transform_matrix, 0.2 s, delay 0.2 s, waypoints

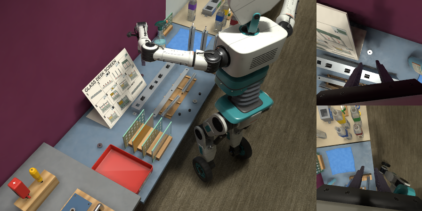R 440 -290 1118, 0 0 -100, -97 -25 0, 39. L 535 373 875, -1 0 -100, 83 -56 0, 50. Base. Camera -737 989 2108, 56 -31 -77, -50 -87 -1
right matrix: 0.253 -0.968 -0.002 0.440 -0.968 -0.253 0.003 -0.290 -0.003 0.001 -1.000 1.118; gripper: 0.039
left matrix: 0.560 0.828 -0.007 0.535 0.828 -0.560 -0.001 0.373 -0.005 -0.005 -1.000 0.875; gripper: 0.050
base: 0.000 0.000 0.000

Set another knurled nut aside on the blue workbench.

right matrix: 0.261 -0.965 0.001 0.440 -0.965 -0.261 -0.004 -0.290 0.004 0.000 -1.000 1.118
left matrix: 0.490 0.872 0.000 0.555 0.872 -0.490 0.001 0.389 0.000 -0.001 -1.000 0.792
base: 0.000 0.000 -0.001
